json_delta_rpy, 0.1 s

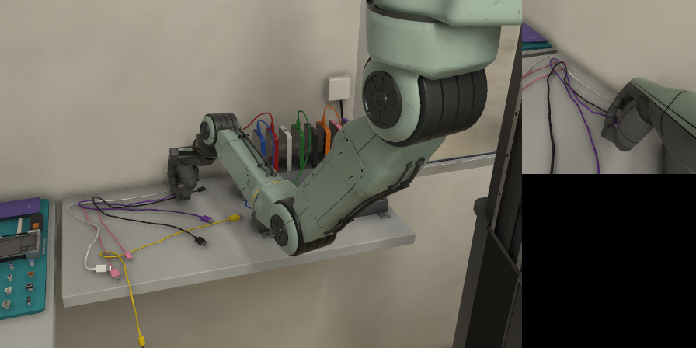R 462 -611 868, 18 5 -98, 45 -89 4, 0, tips 23 48 129, 25 62 131, 8 54 75, -14 52 68. Camera 285 672 1612, -2 -88 -47, -100 3 -1

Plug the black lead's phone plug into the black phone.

{"arm": {"position": {"x": -3.6, "y": 1.5, "z": -3.8}, "rotation": {"roll": 0.4, "pitch": 0.0, "yaw": -3.9}}}
